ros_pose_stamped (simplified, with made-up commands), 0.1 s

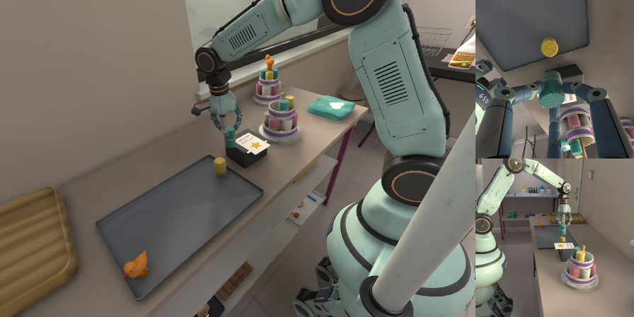R 504 87 191, 2 -13 -99, 68 -72 11, 35, tips 0 -27 146, 18 10 146, -25 14 146. Base. Camera 9 504 595, 56 -52 -64, -71 -71 -5
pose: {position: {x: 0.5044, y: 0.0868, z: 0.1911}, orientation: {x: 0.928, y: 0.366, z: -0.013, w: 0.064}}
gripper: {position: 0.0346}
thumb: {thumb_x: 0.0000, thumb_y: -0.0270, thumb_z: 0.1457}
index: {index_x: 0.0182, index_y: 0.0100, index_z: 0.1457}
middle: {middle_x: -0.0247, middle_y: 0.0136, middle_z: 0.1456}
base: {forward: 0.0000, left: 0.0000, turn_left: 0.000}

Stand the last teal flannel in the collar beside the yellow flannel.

pose: {position: {x: 0.5111, y: 0.0366, z: 0.2050}, orientation: {x: 0.940, y: 0.336, z: -0.017, w: 0.065}}
gripper: {position: 0.0197}
thumb: {thumb_x: 0.0000, thumb_y: -0.0202, thumb_z: 0.1434}
index: {index_x: 0.0072, index_y: 0.0040, index_z: 0.1405}
middle: {middle_x: -0.0152, middle_y: 0.0100, middle_z: 0.1427}
